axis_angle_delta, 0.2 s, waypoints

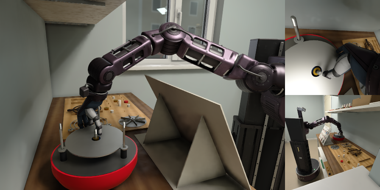R 223 -675 107, 12 28 -95, -34 -89 -30, 38, tips 14 5 104, 12 74 105, 6 37 59, -8 34 53, -18 33 48. Base. Camera 731 -429 375, -95 -16 -25, -17 99 2

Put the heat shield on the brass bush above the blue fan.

position: -0.1 0.0 -0.7; rotation: -0.25 0.88 0.41 0.3; gripper: 3.9; thumb: 0.0 -0.1 0.0; index: 0.1 0.2 0.1; middle: 0.0 0.0 -0.2; ring: 0.0 0.0 -0.2; little: 0.0 0.0 -0.2
base: 0.0 0.0 0.0
